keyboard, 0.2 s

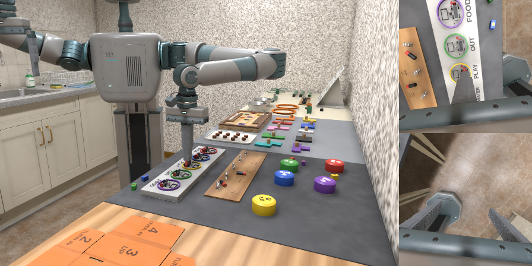R -601 71 975, 0 100 0, -100 0 0, 128. L -40 337 907, 0 100 0, -92 0 38, 0. Base. Camera 387, 0 27 96, 100 0 0

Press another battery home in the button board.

L> f5
